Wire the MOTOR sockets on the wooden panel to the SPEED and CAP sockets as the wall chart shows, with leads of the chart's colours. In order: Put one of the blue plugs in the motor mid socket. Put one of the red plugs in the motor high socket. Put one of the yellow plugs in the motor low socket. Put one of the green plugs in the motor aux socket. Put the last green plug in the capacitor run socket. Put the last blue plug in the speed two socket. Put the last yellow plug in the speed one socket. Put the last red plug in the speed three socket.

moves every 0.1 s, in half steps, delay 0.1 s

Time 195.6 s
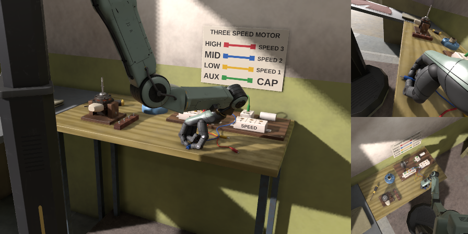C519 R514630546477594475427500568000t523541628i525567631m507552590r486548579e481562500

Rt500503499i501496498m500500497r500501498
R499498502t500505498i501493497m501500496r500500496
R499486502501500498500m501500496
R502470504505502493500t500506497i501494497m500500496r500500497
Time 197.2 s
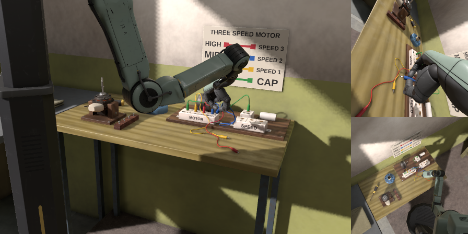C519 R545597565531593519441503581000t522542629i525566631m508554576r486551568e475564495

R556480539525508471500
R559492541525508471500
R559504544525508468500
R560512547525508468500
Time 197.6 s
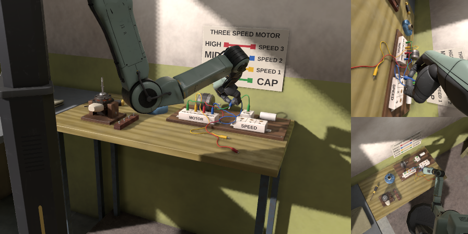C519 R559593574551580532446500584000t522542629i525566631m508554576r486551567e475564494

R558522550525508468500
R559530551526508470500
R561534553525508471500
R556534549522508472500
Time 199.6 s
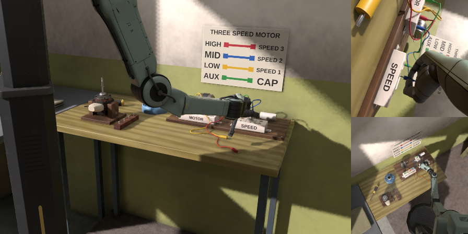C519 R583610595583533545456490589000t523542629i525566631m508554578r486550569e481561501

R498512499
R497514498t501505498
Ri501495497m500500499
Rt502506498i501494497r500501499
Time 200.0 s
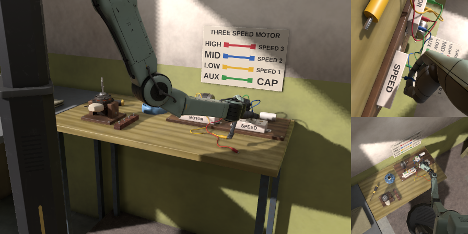C519 R583611595583533545456490589000t522542629i525566631m508554578r486550569e482561501

Rt502507497i501493497m500500498
Ri501493496r500501498
R501510498t503512494i502488494m500500501r500499500
R500514497t504520489i504482488r500499501
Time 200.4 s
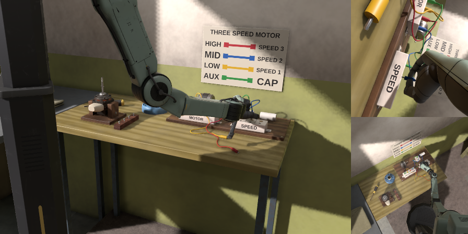C519 R583611595583533545456490589000t521542628i525566631m508554576r486552568e482561501

R500518497t505524486i505478485m500500501r500500501
R500518497m500500499r500501499
R497520498t505524486i505478485
R497524498
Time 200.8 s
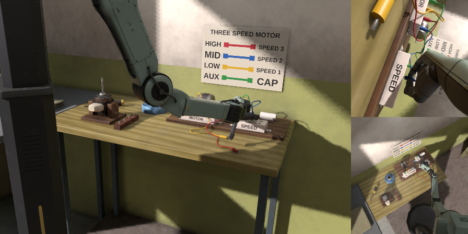C519 R583612595583532545456490589000t521543628i525566631m508554577r486551568e483561501

R497528498
R498530496
R498532496
R496530495
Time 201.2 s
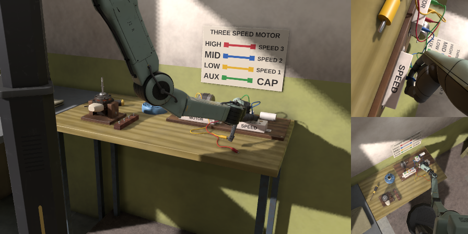C519 R583614595583532545456490589000t520544628i525566631m508554576r486552568e484560502

R496532495
R496532495
R496532495
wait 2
R496526495t504514492i503485491
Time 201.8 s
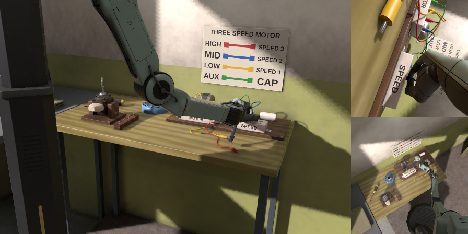C519 R583614595583532545456489589000t519544628i525566631m508554576r486552568e484560502

R497520498t501502499i501497499
R498514499t500499500i499500500
R498506499i499501500
R500490500t501499500
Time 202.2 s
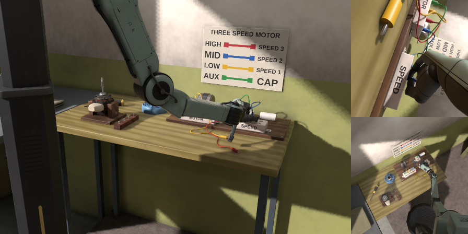C519 R583615595583533545456490589000t518543628i524567631m508554576r486552568e483561502

R500480500t501499500i500501500
R495468497t501496500i500504500
R487462491t502491502i499510499m500499505r500498505
R472458480t502492501m500498508r500497507
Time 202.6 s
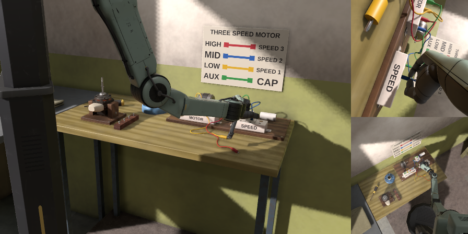C519 R582610594583533545456490589003t520540628i524570631m508554576r486551568e481562500

R460456467t502496500i499505499m500498509r500497508
R454456451t501501499m500500507r500499507
R454460441m500501505
R465470449r500500503
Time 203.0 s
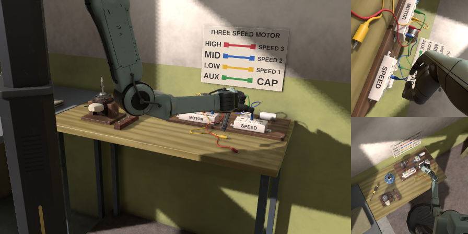C519 R573600586583534545456490589011t522535629i523577630m508552587r486548578e469566493

R477482467
R490492483r500500501
hold
hold
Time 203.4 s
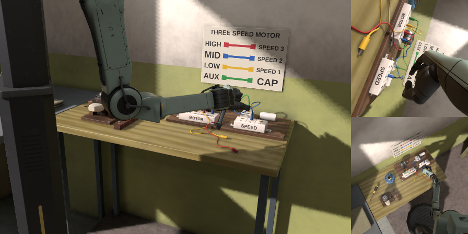C519 R569597579583533545456490589010t522536629i523577630m508552589r486548580e461567487

Rm500500501
hold
Rt500499502i499501503
Rt501492509i498511512
Rt500477519i496528519
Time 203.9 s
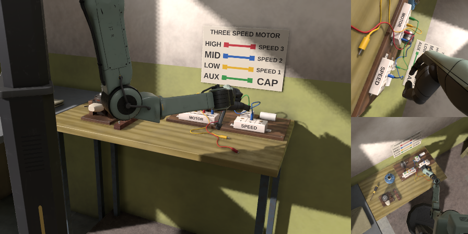C519 R569597579583533545456490589011t522535630i523579633m508552590r486548580e461567487

Rt501464518i497539514
Rt498464510i499533505
Rt498476501i501516500
Rt497487498i500507499
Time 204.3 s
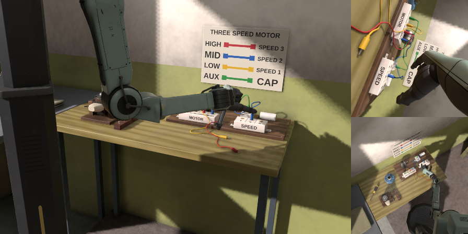C519 R569597579583533545456490589073t522495650i519621649m508552590r486548580e461567487

hold
hold
Ri500501500
hold
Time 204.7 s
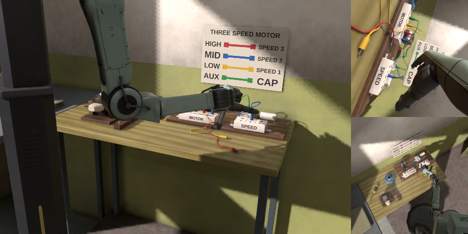C519 R569597579583533545456490589082t519487648i519625648m508552590r486548580e461567487

hold
R500500500500502500500t500503501
R496500499502504501500t500508501i500496501
R492502497506506502500t500511501i500493502
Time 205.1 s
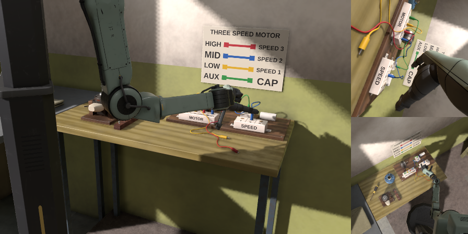C519 R569597579584533544457490590081t519488648i519625648m508552590r486548580e461567487

R486502495510510500500t500512500i500491501
R482504495512514501500t500511500i500490501
R480504493513518502500t500511500i500490500
R480504493513520502500t500511500i500490500
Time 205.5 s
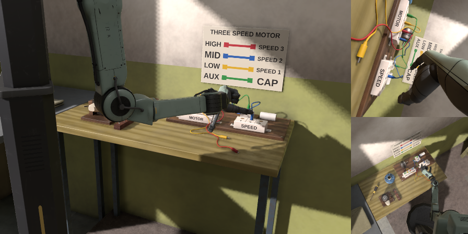C519 R566597578587531539465483592060t520504649i519613650m508552590r486548580e456568485

R477506494513520502500t500511500i500490500
R477506494512520504500t500511500i500489500
R477506494508522506500t500510500i500489500
R477508494507522507500t500509500i500489500
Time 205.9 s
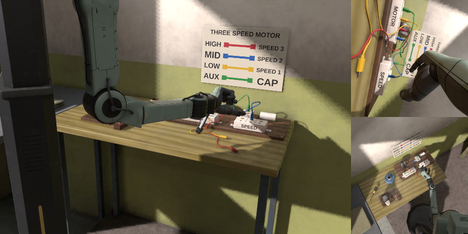C519 R562599576591531527481473594040t520517649i519599650m508552590r486548580e450568482

R477508494506520509500t500509500i500490500
R479510495503520510500t500509500i500490500
R481510496503522510500t500509500i501489500
R482512495502522511500t500509500i501489500
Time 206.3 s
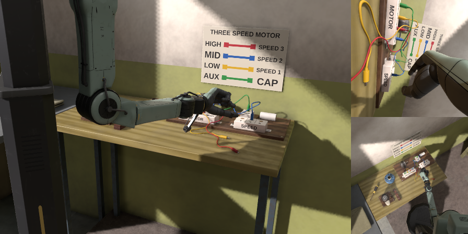C519 R557601574592536514498469595022t519528649i520586650m508552590r486548580e446568478

R482514495498520513500t500503500i501494500
R482516497495518514500t500504500i500495500
R484516498494518515500t500503499i500495499m500500499
R487518498494518515500t501512497i502487497m500500497r500500497
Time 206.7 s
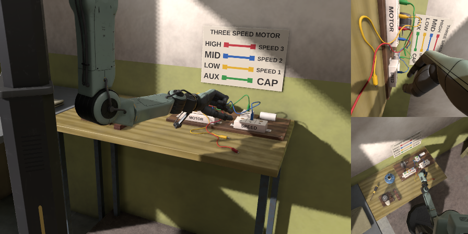C519 R553605573589545499516471594011t520534649i521577650m508552590r486548580e446568477

R488520499492518514500t500501500i500500499m499500500r501500500
R488520499492518514500i500504501r500500501
R489518502490516515500i499507502m500500502
R489520502490516515500
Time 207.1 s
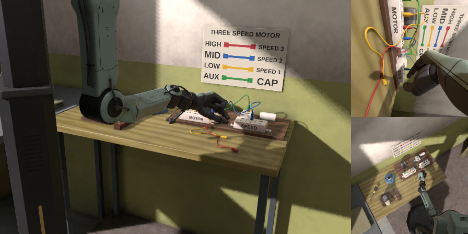C519 R550609572582555485531479593007t520537648i521575650m508552589r487548580e449568479

R490524500488516514500
R492524501488516514500
R494524501489512512500
R496526502491508509500
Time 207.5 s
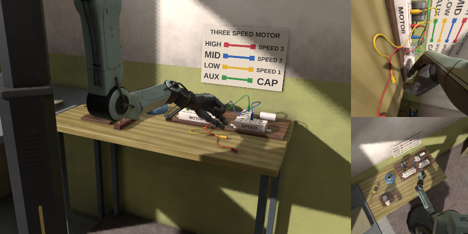C519 R547615572574560470544491589009t520536649i521576650m508552590r486548580e452568485

R497524500495506504500
R498520499
R498514499
hold
